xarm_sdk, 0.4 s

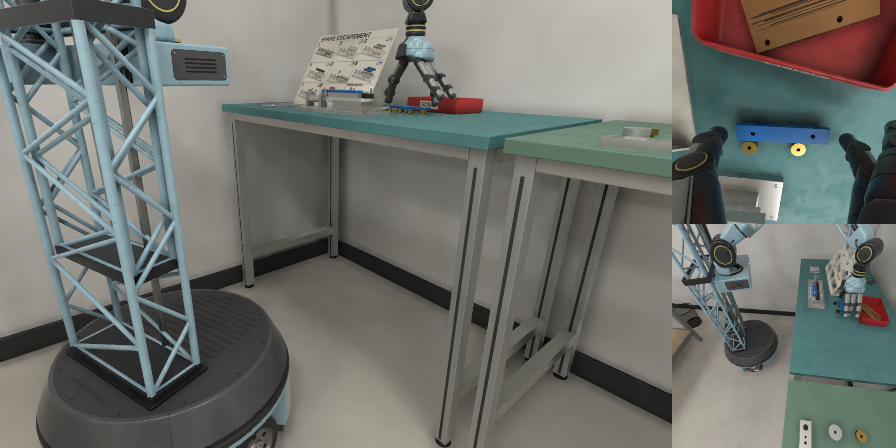R 714 -347 897, 0 0 -100, -24 -97 0, 152, tips 0 -89 176, 30 125 157, 0 87 178, -30 123 159. Base. Camera -510 -825 951, 80 49 -35, 53 -85 1
arm.set_servo_cartesian([713.5, -347.2, 897.2, 180.0, -0.2, -14.0])
arm.set_gripper_position(850)
arm.move_thumb(0.0, -88.6, 176.2)
arm.move_index(30.3, 124.7, 156.8)
arm.move_middle(0.0, 87.0, 178.2)
arm.move_ring(-30.3, 122.7, 158.8)
base.move(0.0, 0.0, 0.0)

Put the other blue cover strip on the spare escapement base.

arm.set_servo_cartesian([713.6, -347.7, 881.9, 180.0, -0.3, -14.0])
arm.move_thumb(0.0, -88.8, 176.1)
arm.move_index(30.3, 124.2, 157.4)
arm.move_middle(0.0, 86.9, 178.3)
arm.move_ring(-30.3, 124.6, 157.1)
base.move(-0.1, 0.0, 0.0)
